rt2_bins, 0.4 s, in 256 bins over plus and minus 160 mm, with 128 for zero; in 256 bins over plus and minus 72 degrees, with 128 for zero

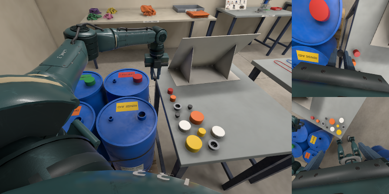R 414 46 478, 0 0 -100, 0 -100 0, 110. L 561 383 96, 0 0 -100, 70 -71 0, 21. Base. Head 40 44. Camera 92 53 499, 55 46 -69, 64 -77 0

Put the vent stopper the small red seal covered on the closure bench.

0 128 128 128 128 128 128 0 155 61 121 128 128 128 253 128 128 128 128 128
